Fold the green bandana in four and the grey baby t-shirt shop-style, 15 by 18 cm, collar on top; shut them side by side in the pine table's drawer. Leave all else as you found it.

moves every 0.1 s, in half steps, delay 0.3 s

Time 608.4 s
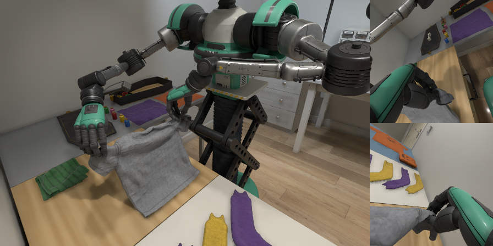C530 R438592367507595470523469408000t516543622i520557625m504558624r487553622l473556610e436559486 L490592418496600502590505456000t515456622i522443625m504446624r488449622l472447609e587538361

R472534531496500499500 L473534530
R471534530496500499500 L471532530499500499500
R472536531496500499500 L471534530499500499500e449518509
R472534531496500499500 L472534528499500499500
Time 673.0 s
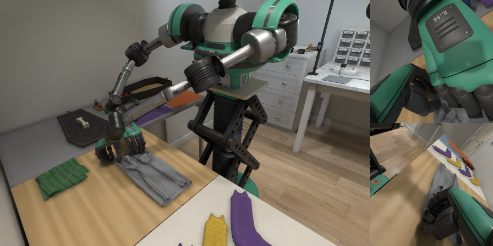C530 R442640436507599493569490429035t515522624i521572626m504572625r488573622l472574610e434559528 L420641420505600496581493442034t515478625i521429625m504429626r488428622l472425609e510556415

Ri500499500 Li500498500m500499500
R501508501t500503500i500498500m500499500r500494500l501495500 L501506499i500499500m500501500r500504500l500504500
R503508500t501508499i500496499m500497499l501494500 L503506497t501493499i500503499m500502499r500506500l500506500
R504508499t501513498i500494499m500496499r500495500 L506506497t501487498i500507499m500504499
R504508496t502517496i500492498m500496499l500497500 L506506494t501483497i500509499m500504499
R504506496t501511498r500498500l500498500 L506504494t501487497m500504499r500502500l500502500
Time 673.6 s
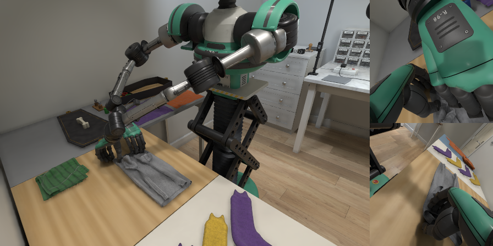C530 R442640436507599493569490429035t515522624i521571626m504571625r488569622l472572610e434559528 L420641420505600496581494442035t515479624i521429625m504428625r488430622l472428609e510556415

R503504497t500509498i499493499m500496500r500497500l500497500 L506504497t501490497i500506499m500504499r500503500l500503500
R501504499r500497500 L506504497t501493498i500505499m500505500r500504500l500504500
R501504499t500506498i500494499m500497500r500497500l500497500 Lt500495499i500505499r500504500l500504500e506504486
R501504499t501505499i500494499m500497500r500497500l500496500 L504502496t500496499i500505499m500504500r500503500l500503500
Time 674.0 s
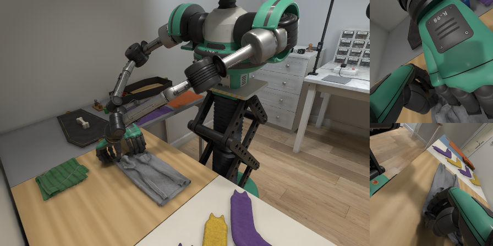C530 R443641435507599492569489429013t516537621i521565624m504566624r488565622l473567610e434560528 L421641420505600496581493442014t516464621i521436624m504433624r488434622l472432609e511555412

R503504497i500494499m500497500r500497500 L504502496t500495499r500503500l500503500
Rt501503499r500497500l500497500 L506502497i499504499m500503499
R504506499t501504499i500494499m500497500r500497500l500497500 L504502499t500495499i499504499m500503499r500502500l500502500
Rt501505499i500494499 L503502497r500502500l500502500
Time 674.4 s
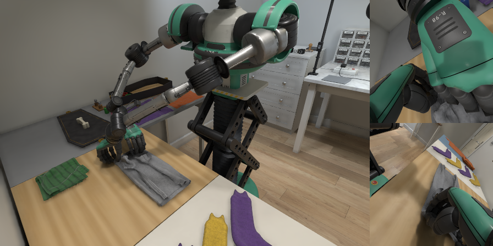C530 R444640434508599492569489429004t516542620i521561624m504562624r488561622l473563610e434560528 L422641419505600496581493442006t516460621i521440623m504437624r488439622l472437609e511554409

Rr500498500 Lm500503500
Rt501506498m500498499r500498500l500498500 Lt501495499i500505500m500503500r500502500l501502500
Rt501504499m500498500r500498500 L501502499
R501506501t500501500i500497499m500499500r500498500 Lt501494498i500505499m500504499r500502500l500502500
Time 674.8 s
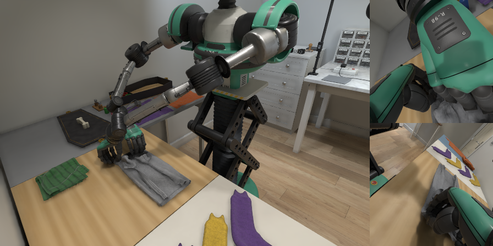C530 R444640434507599492569489429002t516542621i521558624m504559624r488558622l473560610e434560527 L422641419505600496581493442003t516458621i520442623m504439624r488441622l472439609e512554407

Rt500499501i500498500 Lt501495499r500502500l500502500
Rt500498501i500499500l500499500 Lt500498500i500503499m500503500r500502500l500502500
Rt500497501m500501500 Lt500501501i500502500m500502500
Rt500497501i500500501m500501501r500499500 Lt500503501i500501500r500501500l500501500
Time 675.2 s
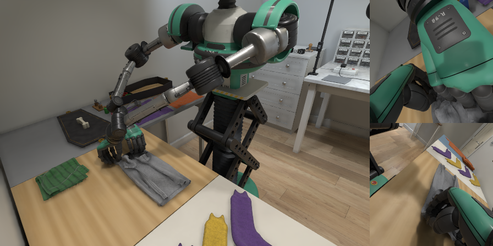C530 R444640434507599492569489429002t515541622i521558624m504559624r488556622l472558610e434560527 L422641419505600496581493442002t516458621i521443624m504441624r488444622l472442609e512553407

Ri500501501 Lt500503501r500501500l500501500
Rt501498501 Lt499504501m500501500r500501500l500501500
Rr500499500l500499500 Li500500501r500501500
hold
Lt500504501i500499500
Rt500503499i500499500m500499500 Lt500499500i500501499m500502499r500501500l500501500
R501506501t501509497i500496499m500498499 L503504497t501494498i500504498m500503499e506508494
R503506500t502514495i500493498m500496499r500499500 Lt501488496i500507498m500505499e507508493
Rt502513496 L503504497t501488496
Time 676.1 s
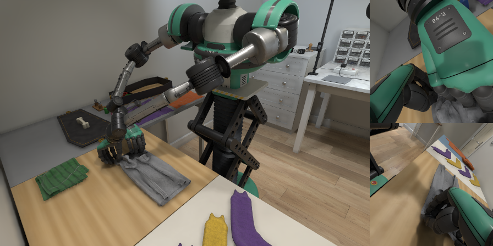C530 R444640434507599492569489429007t515536624i521557625m504559625r487555622l472556610e434560527 L422641419505600496581493442005t515462623i521443625m504441625r488446622l472444609e512553407

Rl500499500
Rt502512496i499493498r500499500 Li499507497r500501500l500501500
Rm500497499l500498500 Lt501489496m501504498
Rt502513495r500499500
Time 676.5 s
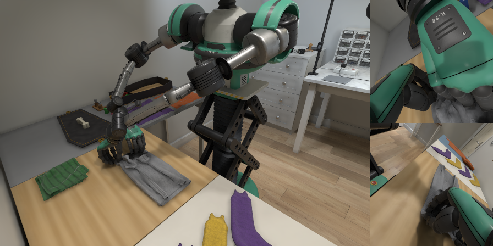C530 R444640433507599492569489429001t515540623i521556625m504557624r488554622l472556610e434560527 L423641418505600496581493442001t516459622i521444625m504443625r488447622l472445609e513554406

Ri500492497m501496499r500499500
Rt502513495
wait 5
R500504503 L503502500
R500502503 L503500500
R501500501 L501496499
R501494501 L500490500e504500490
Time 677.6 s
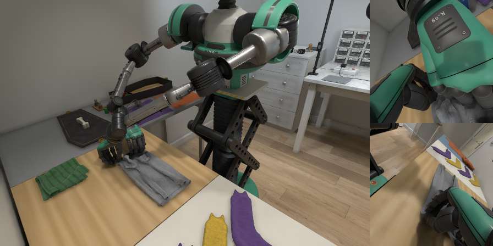C530 R444640433507599492569489429000t515540623i521556625m505556625r487553622l472554610e434560527 L423641418505600496581493442000t516459622i521444624m504443625r488448622l472446609e513554405

R500488500r500499500 L501484499e507496484
R501484499 L504480499e507492479
R503480497 L503476497e507486476
R504476496501500501500 L504474496501500501500e508486472
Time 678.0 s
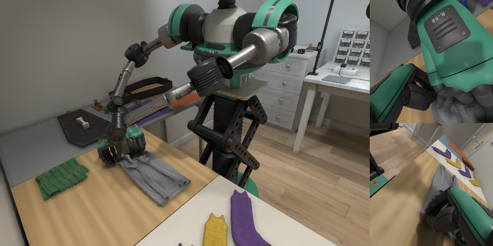C530 R445640434507599492569489429000t515541623i522556625m505556625r488552622l472554610e434560527 L423640418506600496581493442000t516458622i521444625m504444625r488448622l472446609e513553404

R506472494503500503500 L506470494503500503500e514488466
R507470493503500503500 L508466491503500503500e518488462
R510470490503500503500 L511468491503500503500e521492462
R511468489504500504500 L513466490504500504500e525492460
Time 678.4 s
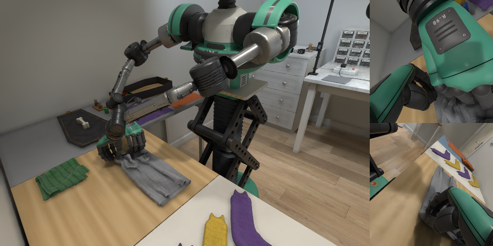C530 R445636433507599493569490429000t515541623i522556625m505556625r488552622l472554610e433558528 L423636418505600496581494442000t516458622i521444625m505444624r488448622l472446609e515551399

R513464487506500506500 L513460487506500506500e528488457
R515460484506500506500 L515458484504500507500
R518460481506500506500 L518458481504502507500
R520460480506500506500 L521458479504500507500
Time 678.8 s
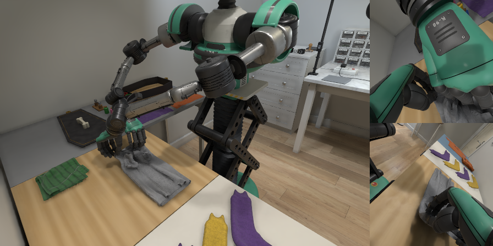C530 R446630432505600495569493428000t515541623i522556625m505556625r488552622l472554610e432556528 L425629416503600498581497442000t516458622i521444625m505444624r488448622l472446609e519549391

R521460479506500506500 L522458477507500507500
R522464477509500506500 L525462477507500507500
R524466476507500507500 L525466474507500507500
R527470473507500507500 L527470473506500508500
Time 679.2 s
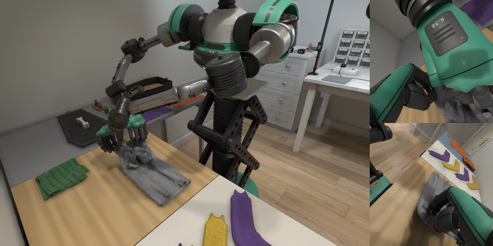C530 R450622428500600499570499428000t515541623i522556625m505556625r488552622l472554610e430554525 L428621413497600501581503442000t516458622i521444625m505444624r488448622l472446609e525545382

R528472472506500506500 L529472470504500507500
R529474470506500506500 L532472470506500506500
R532474467507500507500e495490453 L534472466507500507500
R534476466507500507500 L535476464507502507500
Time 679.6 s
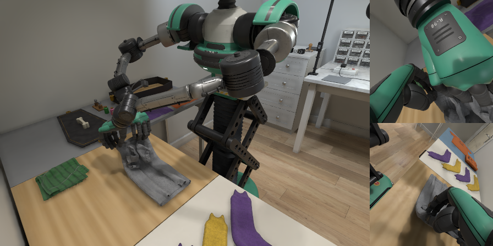C530 R454615424496600504570506428000t515541623i522556625m505555625r488552622l472554610e429552519 L433614408492600505581510442000t516458622i521444625m505444624r488448622l472446609e534543374

R531480466506500506500 L534480466506502506500
R529484470506500506500 L531486472506500506500
R522488477504500504500 L524490476
R515492484503500503500 L517492483503500503500
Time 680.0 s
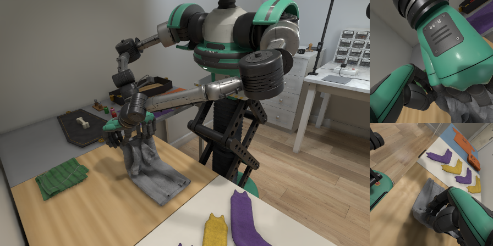C530 R460610418491599509569513429000t515541623i522556625m505555625r488552622l472554610e428551510 L439608401487599509580516442000t516458622i521444625m505444624r488448622l472446609e543542368

R507496493 L508494491
R504498499
hold
hold
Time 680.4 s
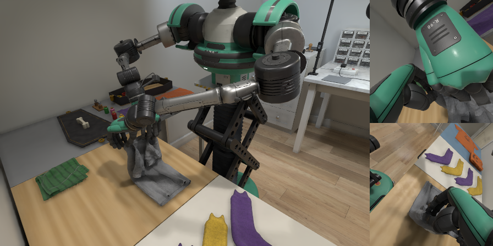C530 R465608413488599512569517429000t515541623i522556625m505555625r488552622l472554610e429551503 L444606396483598512580520443000t516458622i521444625m505444624r488448622l472446609e550543365

hold
R500500500
hold
hold
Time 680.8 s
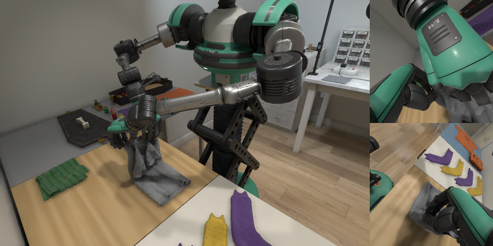C530 R465608413488599512569517429000t515541623i522556625m505555625r488552622l472554610e429551502 L445605396483598512579521443000t516458622i521444625m505444624r488448622l472446609e551543365

hold
hold
hold
hold
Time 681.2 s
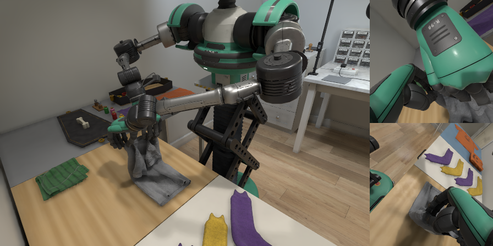C530 R465608413488599512569517429000t515541623i522556625m505555625r488552622l472554610e429551502 L445605396483598512579521443000t516458622i521444625m505444624r488448622l472446609e551543365

hold
hold
hold
hold
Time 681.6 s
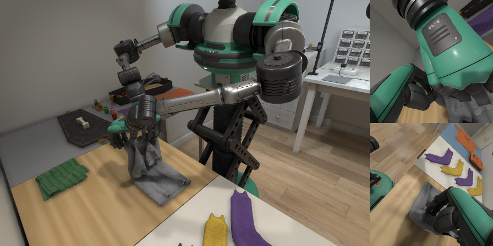C530 R465608413488599512569517429000t515541623i522556625m505555625r488552622l472554610e429551502 L445605396483598512579521443000t516458622i521444625m505444624r488448622l472446609e551543365

hold
hold
hold
hold
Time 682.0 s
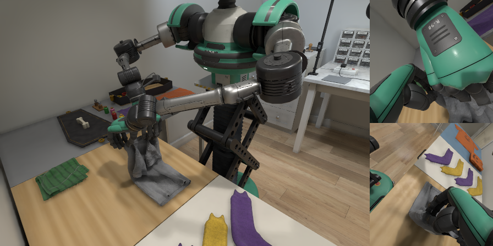C530 R465608413488599512569517429000t515541623i522556625m505555625r488552622l472554610e429551502 L445605396483598512579521443000t516458622i521444625m505444624r488448622l472446609e551543365

R504500496501500501500 L506500494500500503500
R510500490 L511500489
R518502481503500503500 L520502480503500503500
R524502476504500504500 L527502473504500504500
